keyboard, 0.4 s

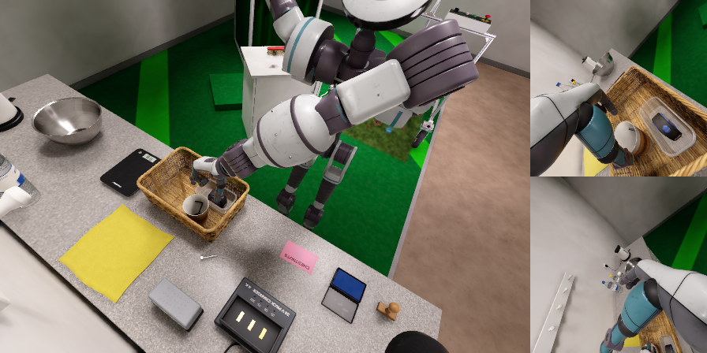R -122 209 780, -48 30 -82, -73 38 56, 119, tips 21 -14 152, 30 130 154, 6 130 155. L -128 730 511, -18 97 -18, 81 4 -58, 58, tips 21 -4 154, 22 -111 155, 8 -54 93. Camera 916, 8 78 62, 99 -10 0

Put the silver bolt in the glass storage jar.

L> a19 f8 s82 i5 e3 l5 x22 thumb 2 -11 -13 index 3 14 -18
